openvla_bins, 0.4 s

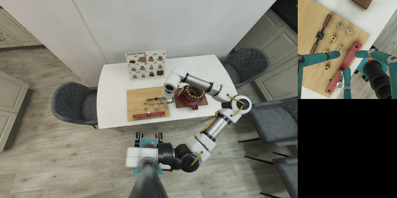R 133 20 827, 1 39 92, 11 92 -39, 36, tips 0 -24 199, 21 12 199, -21 12 199. Base. Camera 1772, 0 -39 -92

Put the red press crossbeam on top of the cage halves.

63 164 136 128 128 128 51 128 128 128 128 128 128 128 128 128 128 128 128
